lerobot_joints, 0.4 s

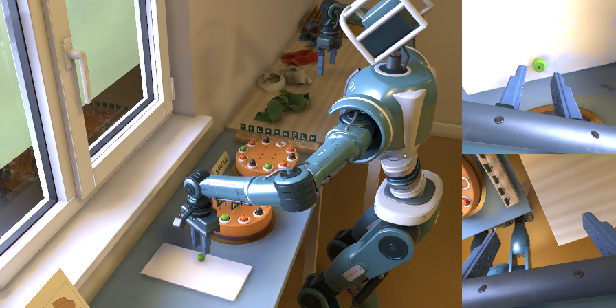R joints 120 75 -94 121 -70 107 -131, 338 -319 304, 0 0 -100, 0 -100 0, 110. L joints 90 88 -109 98 -93 71 -99, 366 501 58, 1 0 -100, 94 -34 1, 34. Torso joints 375. Base. Camera -308 1497 1070, 43 -74 -51, -87 -50 -1
{"right_j1.pos": 119.7, "right_j2.pos": 74.8, "right_j3.pos": -93.8, "right_j4.pos": 121.3, "right_j5.pos": -69.9, "right_j6.pos": 106.9, "right_j7.pos": -130.7, "right_grip.pos": 100, "left_j1.pos": 90.4, "left_j2.pos": 87.6, "left_j3.pos": -109.3, "left_j4.pos": 98.5, "left_j5.pos": -92.8, "left_j6.pos": 70.8, "left_j7.pos": -98.6, "left_grip.pos": 31, "t1.pos": 374.5, "forward.pos": 0.0, "left.pos": 0.0, "turn_left.pos": 0.0}

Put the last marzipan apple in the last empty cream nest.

{"right_j1.pos": 119.7, "right_j2.pos": 74.7, "right_j3.pos": -93.9, "right_j4.pos": 121.3, "right_j5.pos": -69.9, "right_j6.pos": 106.9, "right_j7.pos": -130.7, "right_grip.pos": 100, "left_j1.pos": 89.3, "left_j2.pos": 86.9, "left_j3.pos": -109.8, "left_j4.pos": 97.5, "left_j5.pos": -92.8, "left_j6.pos": 69.0, "left_j7.pos": -98.9, "left_grip.pos": 31, "t1.pos": 374.5, "forward.pos": 0.0, "left.pos": 0.0, "turn_left.pos": 0.0}
